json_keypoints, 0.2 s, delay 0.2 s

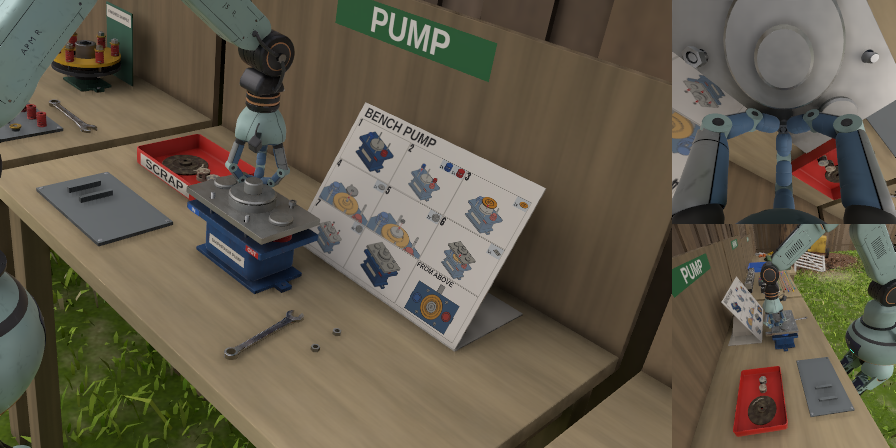R 500 -33 131, 1 0 -100, -26 97 -1, 11, tips 0 -14 133, 11 6 133, -12 6 133. Base. Camera -324 -1022 758, 64 60 -48, 73 -68 12
{"arm": {"points": [498.5, -33.1, 251.4, 503.7, -48.2, 131.5, 495.8, -18.7, 131.3], "thumb": [0.0, -14.4, 133.0], "index": [10.6, 6.1, 133.0], "middle": [-11.5, 6.4, 133.2]}, "base": [0.0, 0.0, 0.000]}

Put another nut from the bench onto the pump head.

{"arm": {"points": [498.3, -33.1, 253.5, 502.1, -43.1, 133.5, 496.9, -23.8, 133.4], "thumb": [0.0, -9.9, 130.6], "index": [7.9, 4.8, 129.7], "middle": [-8.1, 5.2, 130.0]}}
